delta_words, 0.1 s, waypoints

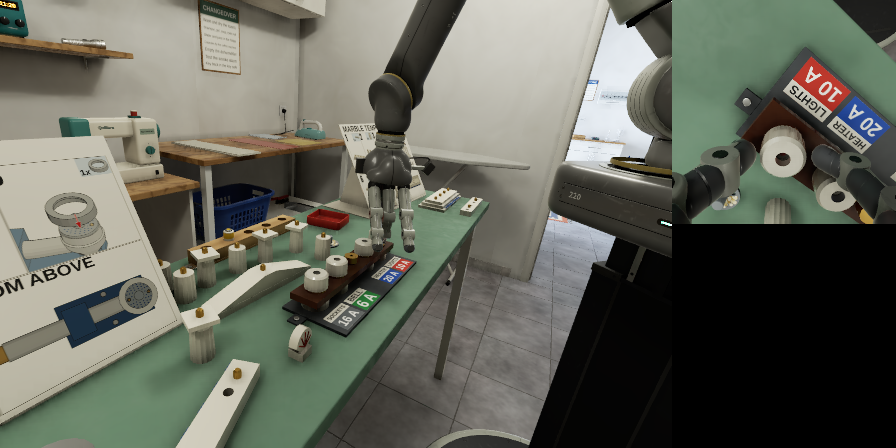R 114 264 713, 0 100 0, 8 0 -100, 46, tips 0 -36 175, 30 125 157, 0 34 178, -30 125 157. Base. Camera 340, 2 34 94, 100 -7 0

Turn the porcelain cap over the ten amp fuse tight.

R right 0 cw 1 close 7t500504501i500500500m500496501r500500500 B500500500
